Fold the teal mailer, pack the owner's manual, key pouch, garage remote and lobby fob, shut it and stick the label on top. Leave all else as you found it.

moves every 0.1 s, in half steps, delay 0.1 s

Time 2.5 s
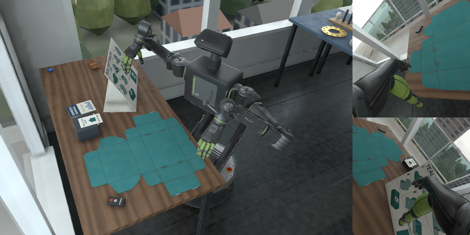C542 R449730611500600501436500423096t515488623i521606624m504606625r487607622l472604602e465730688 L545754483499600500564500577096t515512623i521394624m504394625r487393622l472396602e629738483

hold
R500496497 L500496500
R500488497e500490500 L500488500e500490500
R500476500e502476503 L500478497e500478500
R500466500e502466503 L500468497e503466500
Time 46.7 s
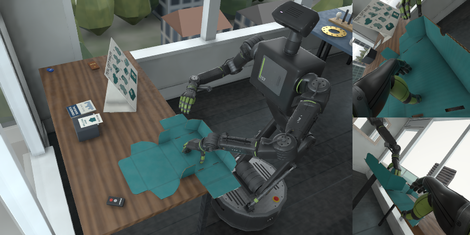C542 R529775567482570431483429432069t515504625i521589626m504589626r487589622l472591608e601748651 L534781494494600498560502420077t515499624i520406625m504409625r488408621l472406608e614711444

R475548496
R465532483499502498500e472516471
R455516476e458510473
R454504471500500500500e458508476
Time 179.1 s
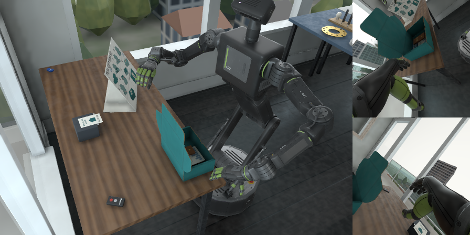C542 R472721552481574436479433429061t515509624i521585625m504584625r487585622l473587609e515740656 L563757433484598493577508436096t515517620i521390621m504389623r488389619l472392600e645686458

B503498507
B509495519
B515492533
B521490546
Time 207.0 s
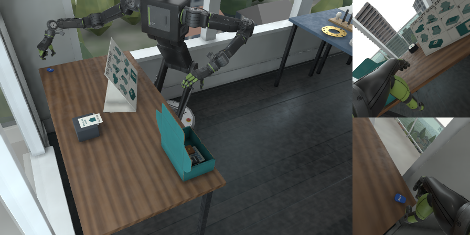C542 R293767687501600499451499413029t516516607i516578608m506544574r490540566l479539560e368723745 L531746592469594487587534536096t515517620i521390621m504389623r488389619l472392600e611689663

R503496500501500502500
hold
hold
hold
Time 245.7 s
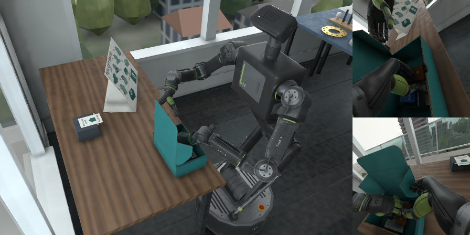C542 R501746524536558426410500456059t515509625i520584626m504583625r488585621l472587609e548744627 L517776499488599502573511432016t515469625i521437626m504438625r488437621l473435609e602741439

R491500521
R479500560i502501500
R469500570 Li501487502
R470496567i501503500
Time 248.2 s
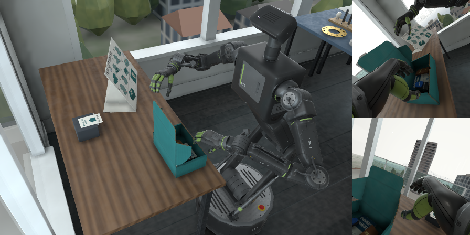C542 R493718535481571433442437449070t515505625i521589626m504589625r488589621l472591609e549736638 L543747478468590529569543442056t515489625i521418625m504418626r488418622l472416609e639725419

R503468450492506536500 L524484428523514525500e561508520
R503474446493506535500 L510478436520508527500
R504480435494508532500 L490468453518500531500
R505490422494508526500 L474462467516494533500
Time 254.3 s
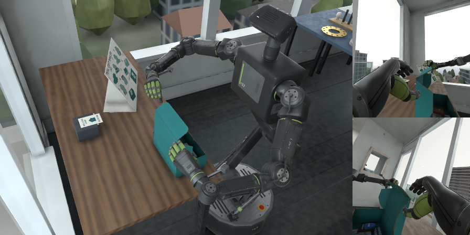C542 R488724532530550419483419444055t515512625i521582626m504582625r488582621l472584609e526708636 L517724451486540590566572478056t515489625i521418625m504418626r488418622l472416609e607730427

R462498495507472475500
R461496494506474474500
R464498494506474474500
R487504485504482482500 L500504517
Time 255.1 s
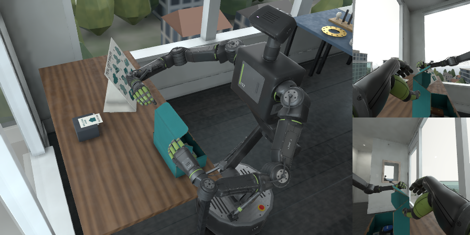C542 R482726526565541436479428433055t515512625i521582626m504582625r488582621l472584609e513711612 L516726458486541590566572478056t515489625i521418625m504418626r488418622l472416609e608733429

R526506468500502503500 L489506540e493506508
R525506470 L492506536500500503500
R524506472500500503500 L493506538
R532510486496500508500 L508510534496500508500
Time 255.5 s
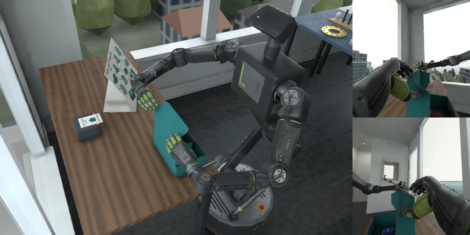C542 R487728519564542435480428434056t515512625i521582626m504582625r488582621l472584609e514713612 L514728466486541590565572477056t516489625i521418625m504418626r488418622l472416609e607735431

R539516506492500516500 L528516529492500516500t499499499
R544520520487500522500 L543520525489500523500
R547522523486500525500t499501500 L548524525487500527500t498499499i499502500
R544522523486500525500 L545528524487500527500
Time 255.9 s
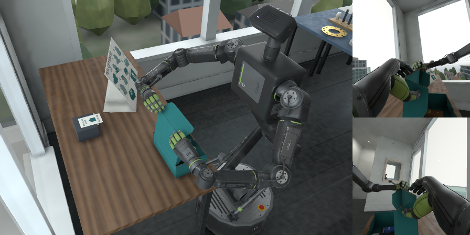C542 R494732519560545433488423438056t516512625i521582626m504582625r488582621l472584609e516715617 L518731472481544588557577474056t516488624i522416625m504418626r488418622l472416609e612739432

R543524521486500525500 L544530523486500525500t499500500i499504500e540518508
R541528519487500527500 L541532522486500525500i499505500e540516508
R539532519487500527500 L540536521486500525500t500501501i499506500m500502499
R535534517486500525500 L537540520486500525500i498507500
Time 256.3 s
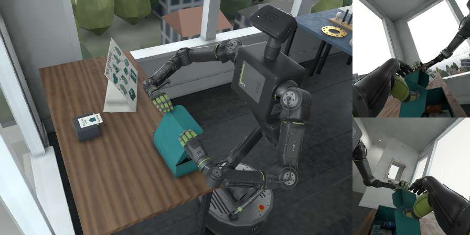C542 R503737523550549428504416446055t515512625i521582626m504582625r488582621l472584609e521717624 L527736476472548583541584466057t514488624i522415625m504417626r488418622l472416609e621743434

R533536515486500525500 L535542517484500526500t501500501i498508500
R533538515488500521500 L532544516488500521500t501497500i498503500m500501500r500503500l500504500
R531540515492500516500t499499500 L531546515492500513500t502492500i499504500m500502500
R521528509t499500499 L520534510496500508500t502491499
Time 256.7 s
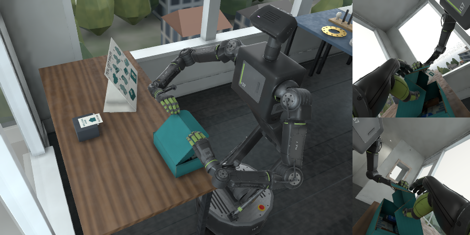C542 R510745527541550424519413454055t515512625i521582626m504582625r488582621l472584609e526721628 L534744480462549579525587458058t514489625i522415625m504417625r488418622l472417609e628748438

L508516504m500503500
R503500500t501500500 Lt501496500
Lt500499500m500502500
R503498500 Lt499501500i499503500
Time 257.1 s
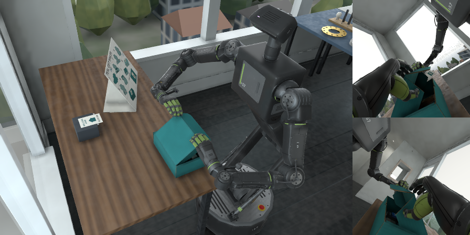C542 R513749528539550423522413455056t514511624i521582626m504582625r488582621l472584609e527722629 L536748482461549578522587456053t515483624i522415625m504416625r488421622l472419609e631749440

Rt502501500 Lt499502500i499502500
L499502498499500498500t499502500m501501500
R506498498t502502500 Li499501500
Lt500502500
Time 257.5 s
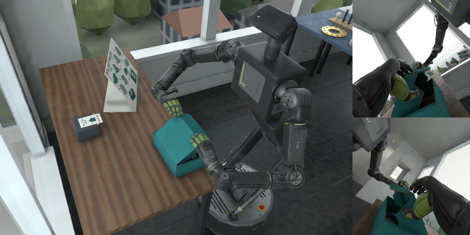C542 R513749528539550423522414455056t515511624i521582626m504582625r488582621l472584609e527722629 L536748482461549578522587456055t514485624i522415625m504417625r488421622l472419609e631749440

Lm500501500
R503498500498500501500 L502500499
Rt502503500 Lt499500500i499502500m500502500
R502498499 Lt499499500i499503500
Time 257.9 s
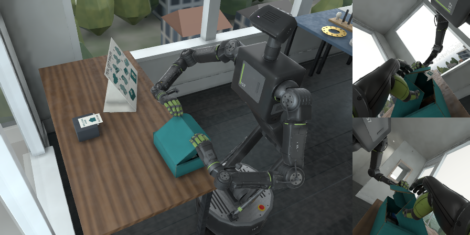C542 R513749528539550423523413455056t515511624i521582626m504582625r488582621l472584609e527722629 L536748482461549578522587456057t515487624i522414625m504416625r488421622l472419609e631749440

L500500497t499498500
L510492480
L521482460t499499500
L527476458500498493500
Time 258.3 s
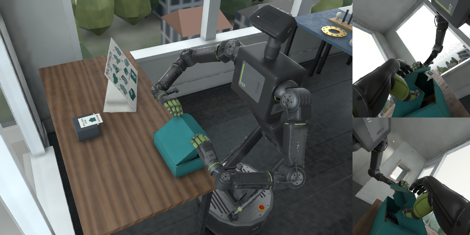C542 R513749528539550423522413456054t516513624i521582626m504582625r488582621l472584609e527722629 L537748479461550578522587456055t514486624i521415625m504417625r488421622l472419609e631749439

L524476468501496484500t501499500i500502500r500498500l500499500e528474470
Rt500500501 L517476483502492476500t502502500r500497500l501497500e528472470
Rt500499501 L510478497502490469500e526470471
Rt499499501 L508478504504488465500l500497500e524468472
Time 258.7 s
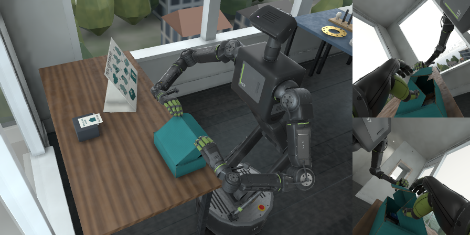C542 R513749528539550423522413455053t516514624i521582626m504582625r488582621l472584609e527722629 L542743473465554577536583458053t515486624i521418625m504418625r488419622l472418609e637744434

Rt499498500 L506478505503488463500
L508480504503488463500t500501500
L507478502503488463500
L508478504503488463500
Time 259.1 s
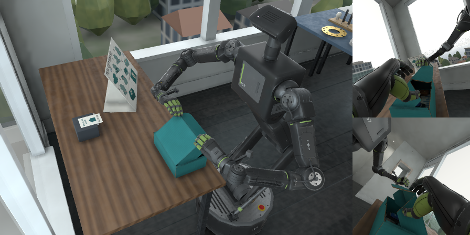C542 R513749528539550423522413456055t515512625i521582626m504582625r488582621l472584609e527722629 L543739474475561575561571464055t515488624i521418625m504418625r488418622l472416609e642736427

L506480505502486466500
Ri500499500 L498482521498486470500
L488484541494488475500
L476488562490488480500
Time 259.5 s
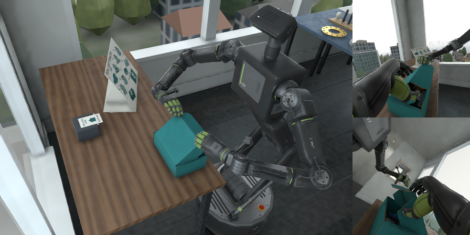C542 R513749528539550423522413455056t515512625i521582626m504582625r488582621l472584609e527722629 L543736478483566573579553470055t515488624i521418625m504418625r488418622l472416609e643727421

L468490578487488485500
Rt499500499i500498499 L465490588483488487500
L465490588483488490500
L468500575488490494500
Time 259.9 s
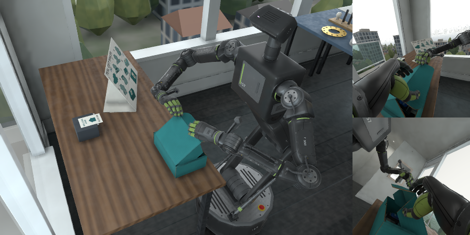C542 R513749528539550423522413455055t515512624i521582625m504582625r488582621l472584609e527722629 L536735494486575565587540472055t515488624i521418625m504418625r488418622l472415609e630722417

L472516563
L476526555
L478526551
Ri500498501 L486516535
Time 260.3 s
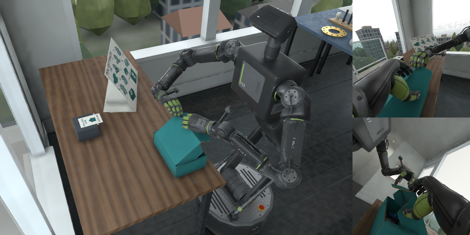C542 R513749528539550423522413455056t515511624i521582625m504582625r488582621l472584609e527722629 L530738507486577562589538474055t515488624i521418625m504418625r488418622l472415609e616729423

L495506514
Rt500500501i500500501 Lt499500500
hold
R503498500i500501500 Lm499500500
R498488514t501501500 L502504496
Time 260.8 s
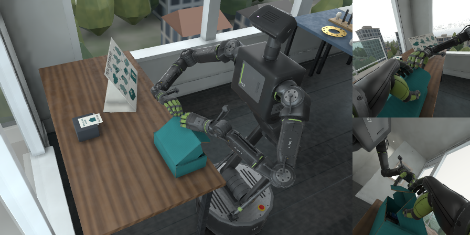C542 R513749528539550423522413456056t514511624i521581626m504582625r488582621l472584609e527722629 L528740511485577562589538474056t516488624i521418625m504418625r488418622l472415609e613732426

R492476530 L503512490500502500500
R491468541500502500500 Lm500501500
R488468541 L502504496t498500500
R463486517511504505500 Lm500502500
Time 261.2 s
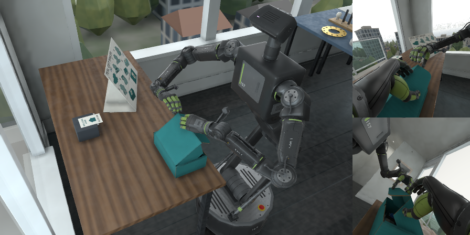C542 R511745533539550422522413455055t515512624i521582626m504582625r488582621l472584609e528719633 L528742509486577562589538473056t516488624i521418625m504417625r488418622l472415609e614732426

R428510486521506509500
R410524464528508512500
R406526460528510512500
R409528457529508513500 Lm500502500
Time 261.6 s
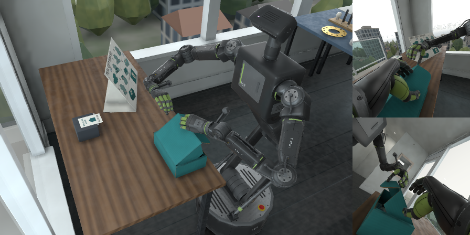C542 R498747533533561428525421444055t515512624i521582626m504582625r488582621l472584609e524716628 L528742509486577562589538473056t515488624i521418625m504417625r488418622l472415609e614732426

R414530454529508513500
R428534441531506515500
R443540432532502514500 Lm501502500
R474542420528500512500
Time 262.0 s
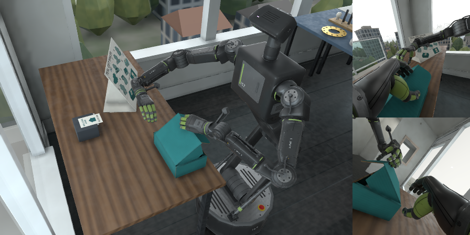C542 R479755523523578442528437427055t515512624i521582626m504582625r488582621l472584609e514715611 L528742509486577562589538473056t515488624i521418625m504418625r488418622l472415609e614732426

R508542415523500511500
R532544412517502510500
R542544412516502508500 Lt498500500m500503499
R551544418511500505500
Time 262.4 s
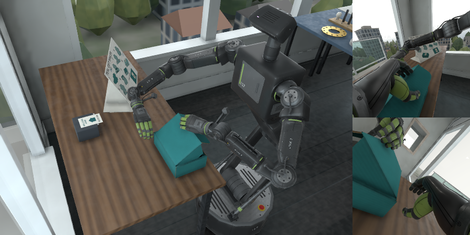C542 R477765506518588456532453418055t515512624i521582626m504582625r488582621l472584609e510714594 L528742509486577562589538473056t515488624i521418625m505418626r488418622l472415609e614732426

R555540423505500504500
R552530449 L496506498
R545516477 L485516493
R526506496 L479520491498500501500m499501500
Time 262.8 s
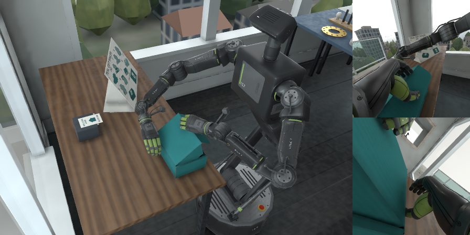C542 R488774491516591461533458415055t515512624i521582626m504582625r488582621l472584609e511718586 L528742509486577562589538473055t515488624i521418625m505419625r488418622l472415609e614732426

R513500501 L477520489498500504500
L480522490498500504500e492496499
Re496494498 L481522491496500505500t497497500
L485522493496500508500m500500501
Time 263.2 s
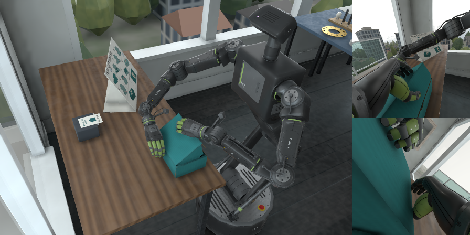C542 R491775490515591461533458415055t514512624i521582626m504582625r488582621l472584609e512719587 L523747507485577562588539473057t516491624i521418625m504419625r488418622l472415609e612732426

R503498500t501500500 L489522495495500511500t495496500
L497526500493500515500t495495500m500499500
L506528505489502523500t494494500
Rt503501500 L511530509489502525500t494493500
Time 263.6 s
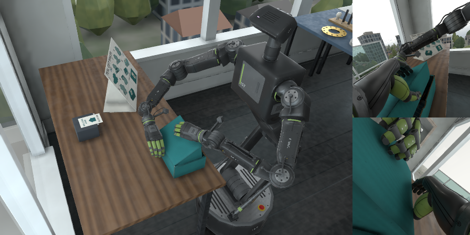C542 R491775490515591461533458415056t513511624i521582626m504582625r488582621l472584609e511718587 L521752506480578559585543472058t517492625i521418625m504419626r488418622l472415609e613733427

L510528507488500524500t494492500
L506518505493500518500t494492500
Rt504501501 L501506504
Lt494493499
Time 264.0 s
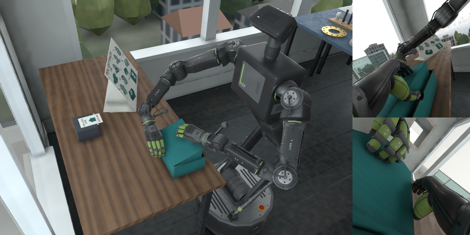C542 R491775490516591461533458416056t513511624i521582626m504582625r488582621l472584609e511718587 L523757506468579553578553468057t516490625i521418625m504418625r488418622l472415609e619737429

Lt495493499
Rt504502501 Lt495492499
Rt504503500
Lm501500501
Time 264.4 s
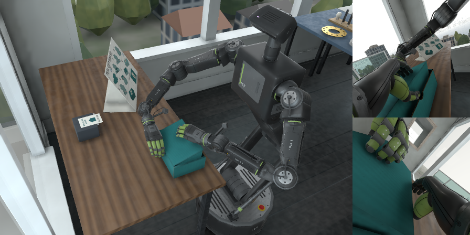C542 R491775490516591461533458416057t514510625i521582626m504582625r488582621l472584609e511718587 L523758506467578553578554468056t514489624i521418625m504418625r488418622l472415609e619737429

Rt504503500
Rt504502500 L498496504497500500500
L500494507490494490500
Rt504501500 L501490509483486480500t496492499
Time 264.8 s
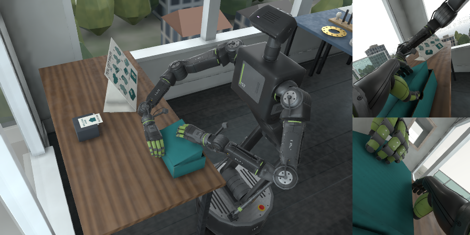C542 R491775490516591461533458416055t515512624i521582626m504582625r488582621l472584609e511718587 L523757506467579552578553468056t514489624i521418625m505417626r488418622l472415609e619738429

L501490509478482477500
L501490509478480477500t499493499m499503500
L502490506480480475500
Rt502500500 L504494505479480478500m499505499
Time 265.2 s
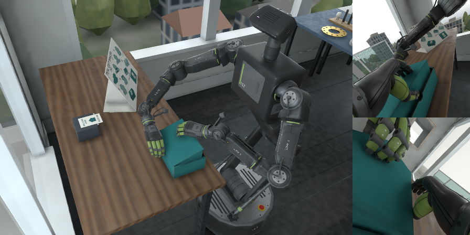C542 R491775490516591461533458416054t516513624i521582626m504582625r488582621l472584609e511718587 L524756508475589537589537472056t513488624i521418625m505415626r488418622l472415609e614743436

L506504505478482487500t499493499m499506499
R500498500 L510516507479486495500t500494500m499507499
R484496499500506500500 L512528506482490506500t500496500i500501500
R469484505500508500500t500500501 L514534505483496515500m500507499
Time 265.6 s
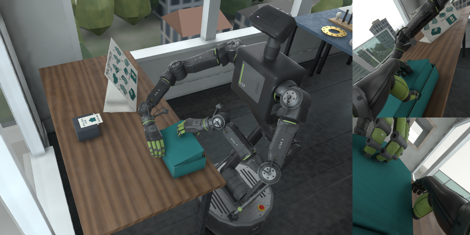C542 R491775490516591461533458416055t517512624i521582626m504582625r488582621l472584609e511718587 L525757509480596521595525479053t513485624i521418625m504416625r488418622l472415609e607745441

R464458526t498500500 L512536503487498519500t500499500m500506500
R467436546t497499500 L510534503490500520500m500506500
R473426562 L508528504493500515500t501501500
R480432574 L504524502496500508500t500501501i500499500
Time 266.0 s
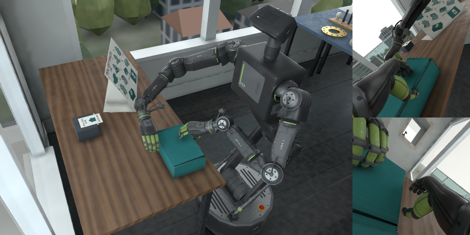C542 R484767495514591460530458414055t516512625i521582626m504582625r488582621l472584609e510713590 L526764509467594512591535479050t514484624i521419625m503419625r488418622l472415609e614750444

R488450588500500500500 L500512500498500504500t500502501
R495466598 Lm501502500
R498474603 Lt500501500m501501501
R499476604 Lm501500501
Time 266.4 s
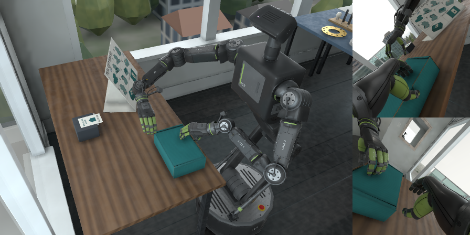C542 R480756513514591460530458414055t515512624i521582626m504582625r488582621l472584609e510707607 L526766509463592509590539478052t515487625i521418625m503421625r488418622l472415609e617751445

R501476606 L503506500t499501499
R501478593 Lm501499501
R502488553 L503506500m501498501
Lt500501500
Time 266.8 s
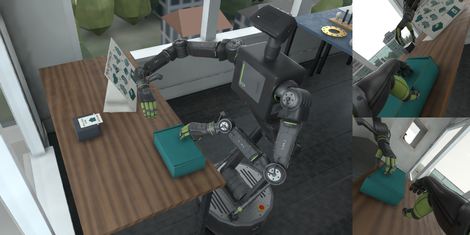C542 R480751535514591460530458414055t515512624i521582626m504582625r488582621l472584609e515703623 L526766509462592509590539478053t515488624i521418625m504421625r488418622l472415609e617751445

hold
R500498497500500500500 Lm501498502
hold
R503498500 L502494499m500497502
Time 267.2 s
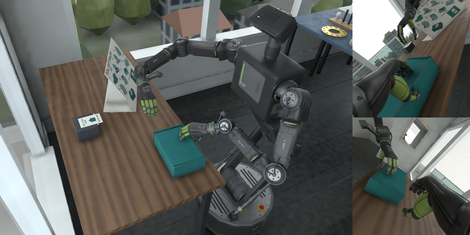C542 R480751537514591460530458414055t515512624i521582626m504582625r488582621l472584609e516703624 L526766509463592509590539478055t515489624i521418625m505420624r488418622l472415609e617751445

L502458496
L500422483500500500500
L504420455502498506500m499500499
L509438424503496510500m499501499
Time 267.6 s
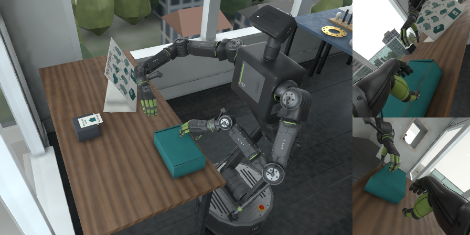C542 R480751537514591460530458414055t515512624i521582626m504582625r488582621l472584609e516703624 L526758508463592509590538478056t515489624i521418625m505417626r488418622l472415609e614749443

L511448410504496512500e547448429
L510452406504498512500
L508454405503498515500
L506454406503496515500
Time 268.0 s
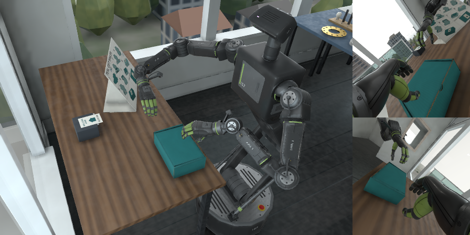C542 R480751537514591460530458414055t515512624i521582626m504582625r488582621l472584609e516703624 L528747493456589510587545481056t515489624i521418625m504418625r488418622l472415609e622738429

L506452406502496513500
L508454405502498513500
L508454405502498513500
L508454405504496512500
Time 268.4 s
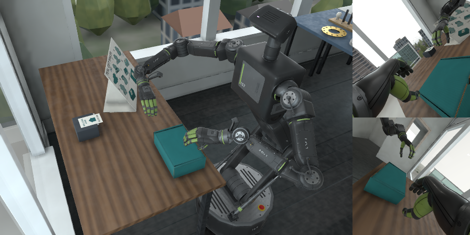C542 R480751537514591460530458414055t515512624i521582626m504582625r488582621l472584609e516703624 L528736470446584511582555483056t515489624i521418625m504418625r488418622l472415609e637724419

L509454407504496512500
L508454405502496513500
L507456408502496513500
L507460418502498513500
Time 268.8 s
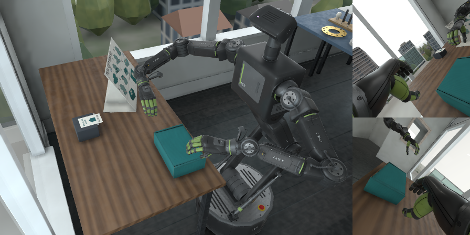C542 R480751537514591460530458414055t515512624i521582626m504582625r488582621l472584609e516703624 L530726450439578511577562487056t515489624i521418625m504418625r488418622l472415609e649708414

L505476452
hold
L501498502500498500500
hold
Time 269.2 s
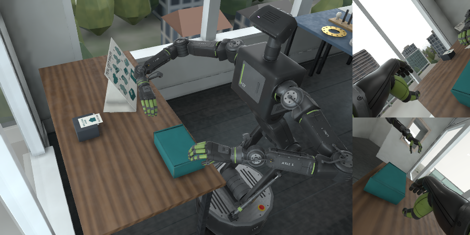C542 R480751537514591460530458414055t515512624i521582626m504582625r488582621l472584609e516703624 L530721438434574512573567488056t515489624i521418625m504418625r488418622l472415609e653699413

hold
hold
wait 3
L504498502
hold
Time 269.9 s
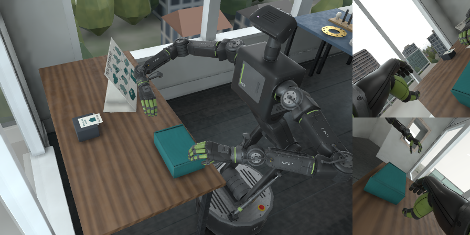C542 R480751537514591460530458414055t515512624i521582626m504582625r488582621l472584609e516703624 L530721439434574511573567489056t515489624i521418625m504418625r488418622l472415609e653700413

hold
L503500500
B501498496
B504494488
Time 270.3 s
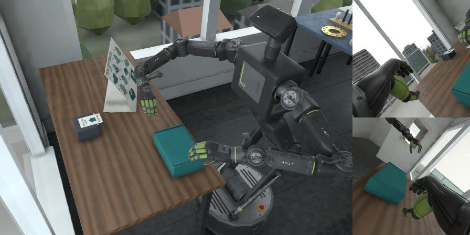C542 R480751537514591460530458414055t515512624i521582626m504582625r488582621l472584609e516703624 L530721439434574511573567489056t515489624i521418625m504418625r488418622l472415609e653699413

B507489477
B510483465
B513478455
B517473445
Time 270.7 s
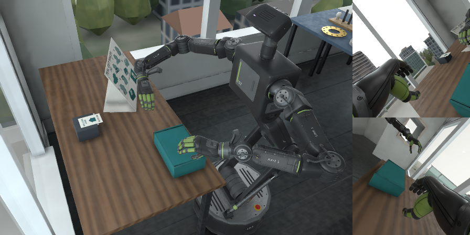C542 R475751551511591460523458412055t515512624i521582626m504582625r488582621l472584609e517703633 L517721449435574517572567483056t515489624i521418625m504418625r488418622l472415609e641700414

B519470438
B520466431
B520463426
B521462422
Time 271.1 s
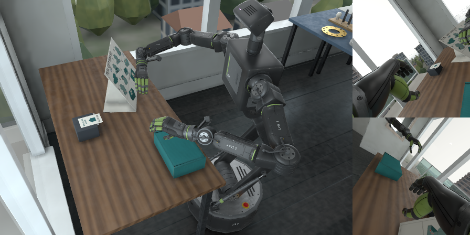C542 R466751587503591458506458409055t515512624i521582626m504582625r488582621l472584609e523703658 L488721479439574529568567469056t515489624i521418625m504418625r488418622l472415609e605699420

B522461420
B523460419
B522461422
B521463425
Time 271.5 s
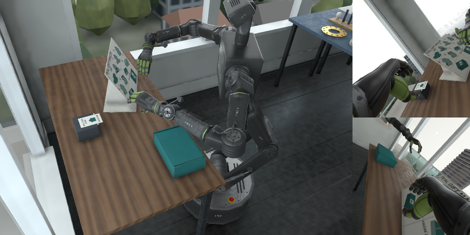C542 R466751633493591458484458411055t515512624i521582626m504582625r488582621l472584609e538703688 L462721523448574542559567454056t515489624i521418625m504418625r488418622l472415609e562699437

B520466430
B518469435
B516472443
L503498498 B514477453
